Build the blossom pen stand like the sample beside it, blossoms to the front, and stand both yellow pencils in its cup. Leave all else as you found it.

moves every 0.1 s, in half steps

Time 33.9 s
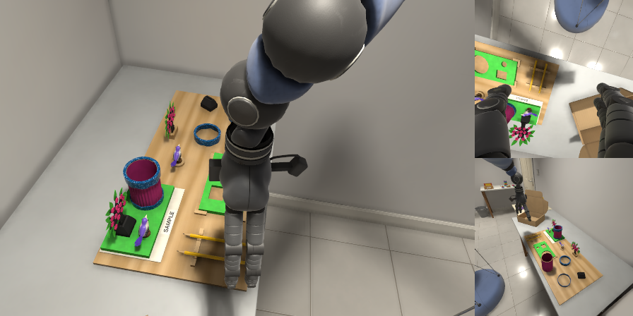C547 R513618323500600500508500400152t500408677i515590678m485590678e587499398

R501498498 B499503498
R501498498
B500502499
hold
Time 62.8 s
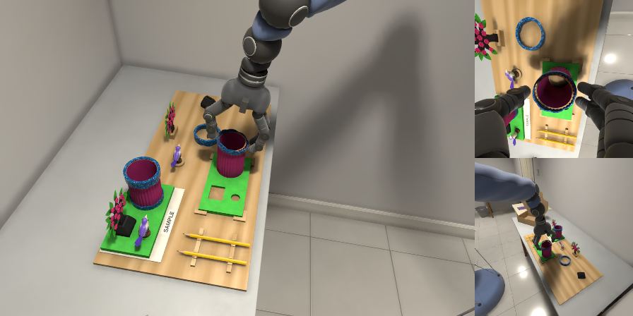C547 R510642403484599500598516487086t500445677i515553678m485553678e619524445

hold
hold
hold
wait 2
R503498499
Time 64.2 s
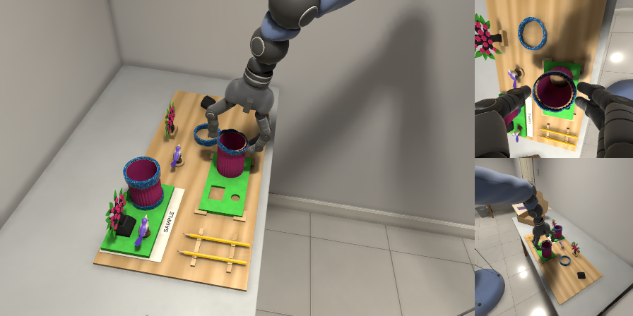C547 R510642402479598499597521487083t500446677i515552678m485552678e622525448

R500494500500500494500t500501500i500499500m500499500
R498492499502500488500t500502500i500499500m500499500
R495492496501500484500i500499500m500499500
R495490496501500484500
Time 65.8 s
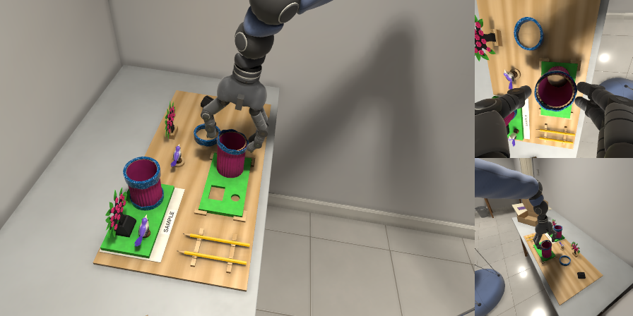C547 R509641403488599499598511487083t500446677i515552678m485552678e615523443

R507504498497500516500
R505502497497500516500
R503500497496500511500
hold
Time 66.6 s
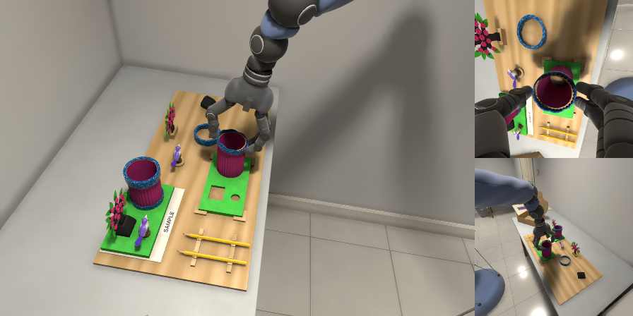C547 R510643403479598496597520486077t500450677i515549678m485549678e623527449

Rt500505500i500495500m500495500
Rt500501500i500499500m500499500
hold
hold
R501496498501500498500
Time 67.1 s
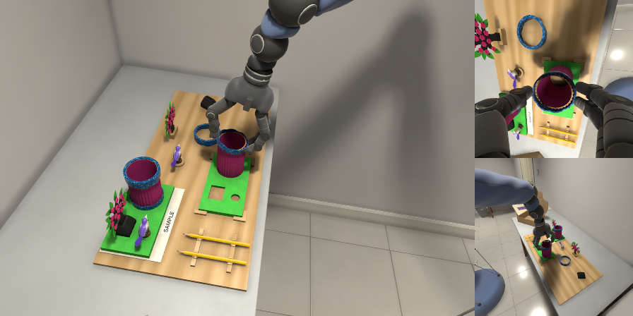C547 R510642403479598496597520486076t500450677i515548678m485548678e623527449

R499494497501498492500
R497492497502498486500
R495490496505500485500t500502500i500499500
R495490496504500487500
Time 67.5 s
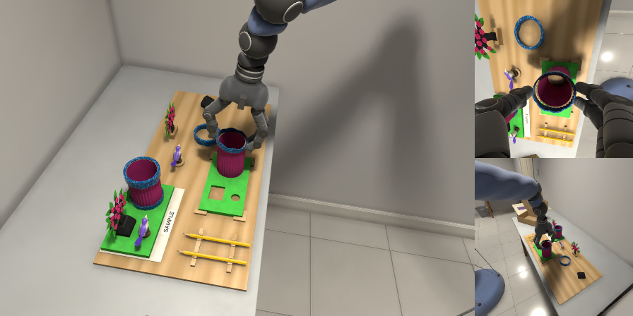C547 R509641403488599498599511487076t500450677i515548678m485548678e618524445

R497492497503500490500m500499500
R499494496502500494500
hold
R499496497i500498500
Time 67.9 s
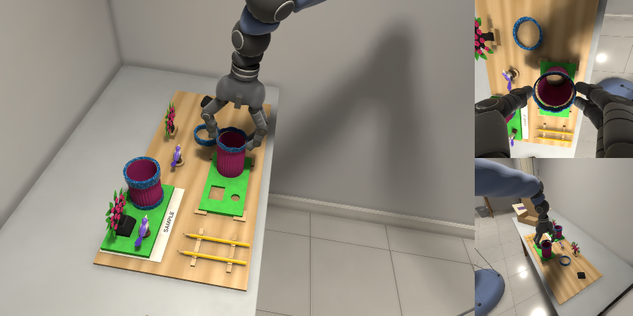C547 R509641403492600499599508487075t500450677i515548678m485548678e614523442

hold
Rm500498500
R501498496i500499500m500499500
Rt500501500
R499498496501500498500t500499500i500501500m500501500
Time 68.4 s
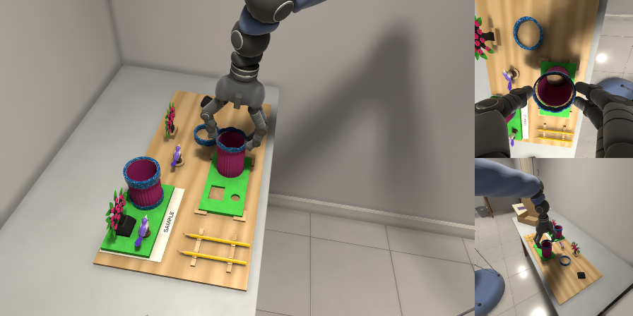C547 R509641403492600499599507487075t500450677i515548678m485548678e614523442

R499498497
R497500497501500498500
R499500497501500496500
R501500498502500494500
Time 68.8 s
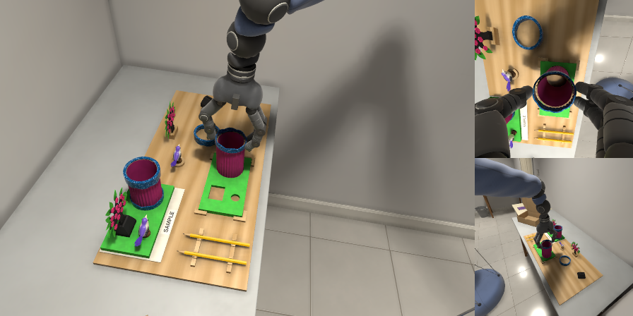C547 R508641402495600499599505487077t500450677i515549678m485549678e612523440

R501500498
R501502498501500496500
R501502496501500496500e487500489
R501502496e488500492
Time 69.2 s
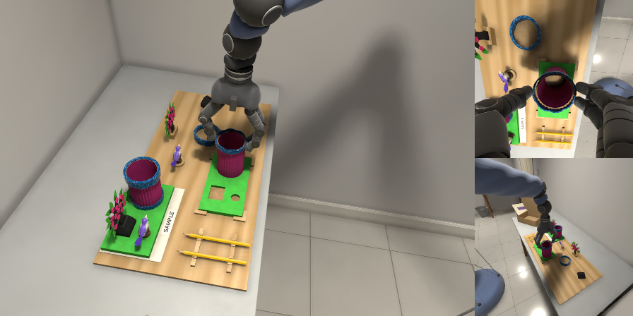C547 R508642402498600500599502487077t500449677i515549678m485549678e609523438

R501500498501500498500
hold
hold
Rt500501500
R501498496
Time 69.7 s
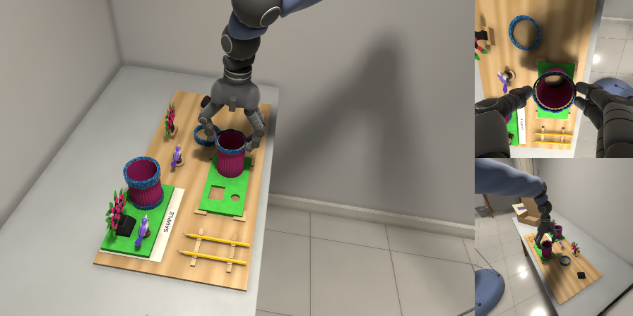C547 R508643403498600500599501487077t500450677i515549678m485549678e608523438

R503506497
R503516497503500499500
R503526499
R501534498501500498500
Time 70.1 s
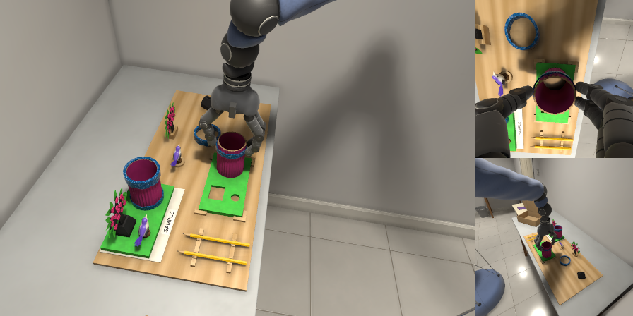C547 R509647403499600500599501487077t500450677i515549678m485549678e607524437

R503542499
R503548497
R503546497
R503544497
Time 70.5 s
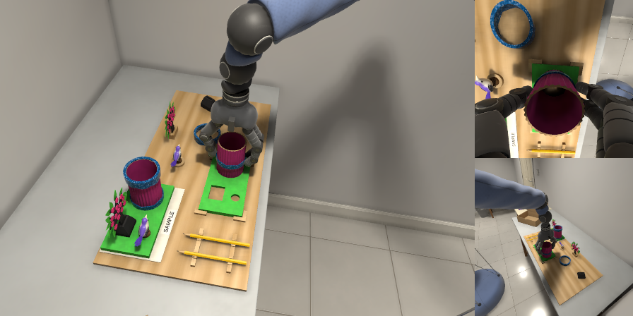C547 R509658403500600500599500487077t500450677i515549678m485549678e605531438

R503538499e489524501
R501528498
R501520498
R501514496
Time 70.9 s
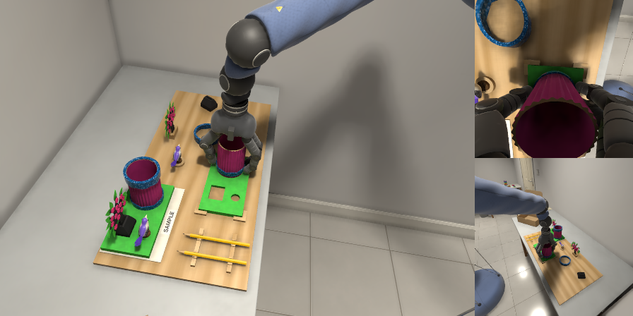C547 R509664403500600500599500487077t500450677i515549678m485549678e603534439

R501506496
hold
R501496498
hold
Rt500496500i500504500m500504500
Rt500486500i500513500m500513500
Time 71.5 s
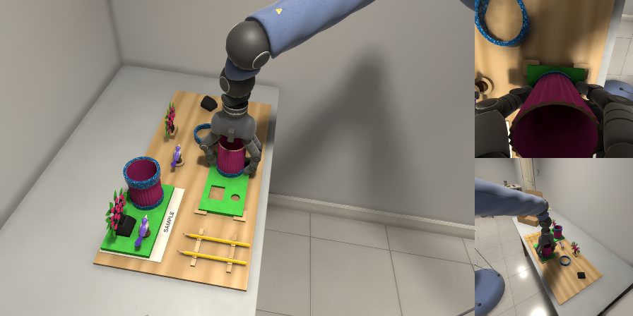C547 R509665403500600500599500487078t500449677i515550678m485550678e603535439

R501494498t500483500i500516500m500516500
hold
R501492496t500495499
R501478496
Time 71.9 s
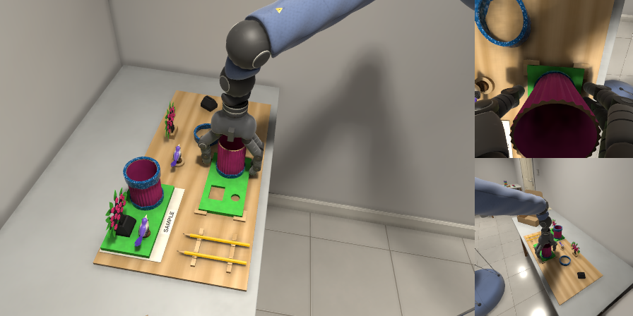C547 R509665403500600500599500487109t500433677i515565678m485565678e603535439

R501458498
R501432498
R502410501
R502392507e518444489
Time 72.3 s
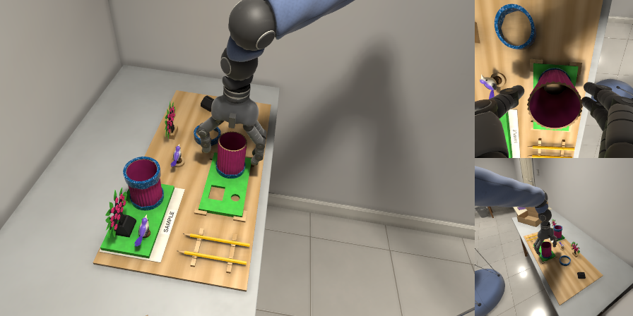C547 R509651403499600500599501487110t500433676i515565678m485565678e607528439

R502396520e522444490
R503438556
R501488590
R484526604501502498500
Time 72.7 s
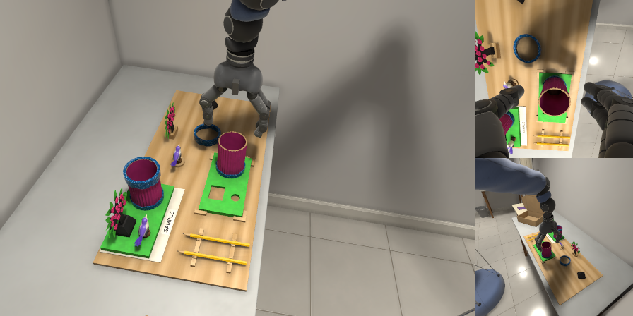C547 R510638414499600500599501487110t500433676i515565678m485565678e613521440

R464542593
R437544572
R422544555e428546462
R431548533e432546462
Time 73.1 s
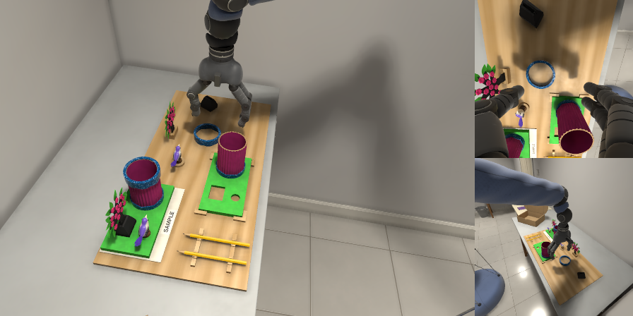C547 R497647432501600499599499487110t500433676i515565678m485565678e603529436

R453550521e450548473
R476542509e471538486
R492528504
R499514497
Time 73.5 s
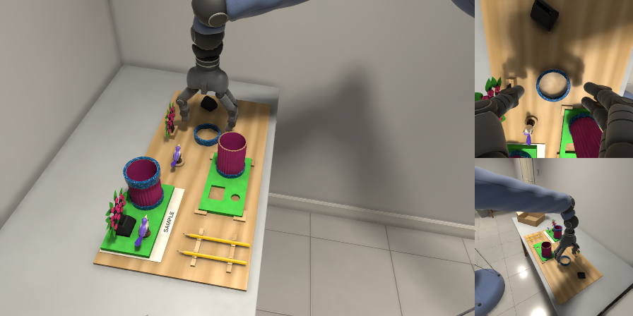C547 R491657435501600500599499487110t500433676i515565678m485565678e596535432

R499506496
hold
hold
hold
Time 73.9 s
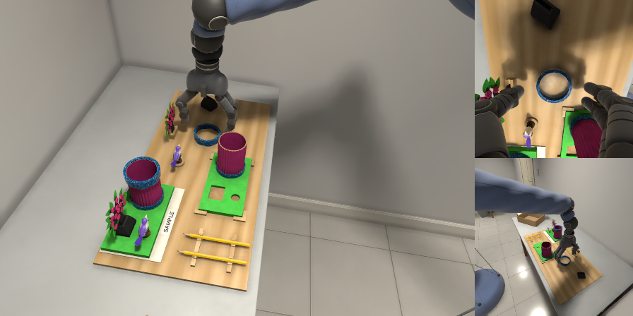C547 R491658435500600500599500487110t500433676i515565678m485565678e596536433

hold
hold
R501510496t500509500i500496500m500496500
R500524494
R499532496i500496500m500496500
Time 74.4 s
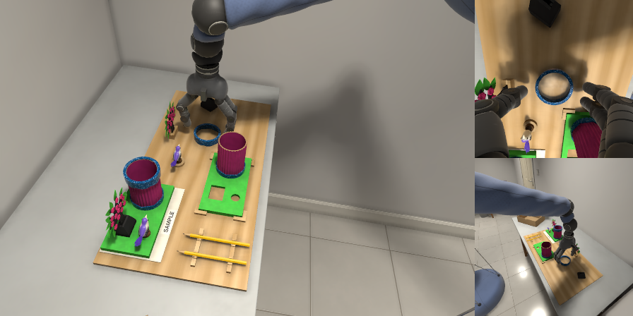C547 R490662435500600500599500487099t500440676i515562678m485562678e595538433

R501532496t500501500i500496500m500496500e492542506
R501526496t500499500i500496500m500496500e495544509
R503520499t500500501i500496500m500496500e496538507
R501508498t500502500i500495500m500495500
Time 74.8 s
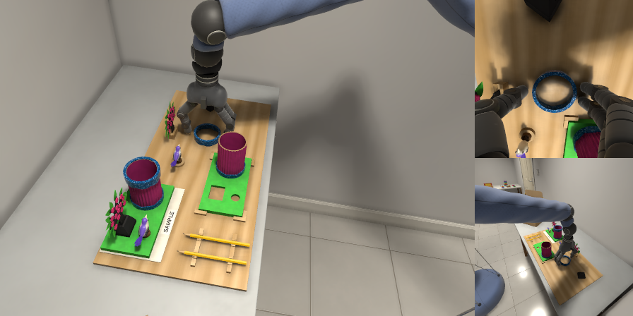C547 R490667435500600500599500487095t500441677i515558678m485558678e595544434

Rt500503500i500495500m500495500
Rt500503500i500495500m500495500
R503498499i500495500m500495500
Rt500503500i500495500m500495500
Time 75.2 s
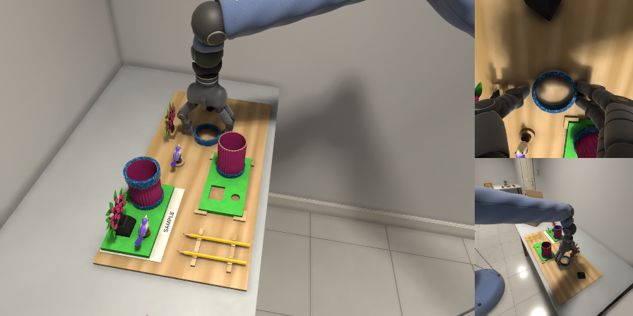C547 R491668435500600500599500487086t500444677i515552678m485552678e595545435

Rt500503500i500495500m500495500
Rt500504500i500495500m500495500
Rt500505500i500495500m500495500
Rt500505500i500495500m500495500
R501494496t500499500i500500499m500495500
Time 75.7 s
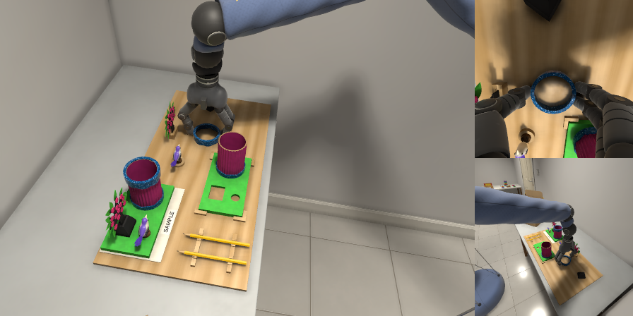C547 R491668435500600500599500487076t500448677i515547678m485546678e595545435

R501478498t500501500i500499500m500499500
R501458498
R501428498m500501500
R501406496t500502500
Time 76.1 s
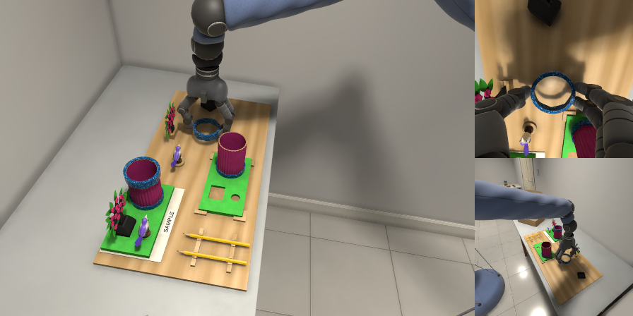C547 R490660435500600500599500487076t500447677i515547678m485546678e597540435

R506388489m500499500e509440486
R516390476e515432486
R532410445498500499500e525438495
R547442418
